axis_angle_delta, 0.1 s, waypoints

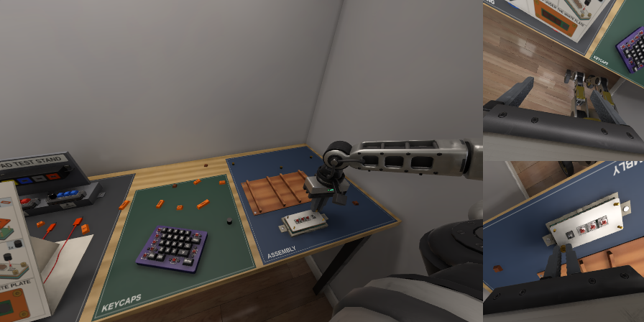R 302 -429 859, 0 0 -100, 39 92 0, 11. L 296 314 1081, 0 0 -100, 0 -100 0, 110. Base. Head -29 36. Camera 117 -42 1299, 71 -39 -58, -48 -88 0

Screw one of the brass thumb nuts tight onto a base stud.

right position: 0.0 0.0 0.0; rotation: 0.00 0.00 -1.00 40.5; gripper: 0.6
left position: 0.0 0.0 0.0
base: 0.0 0.0 0.0
head: 0.1 0.0
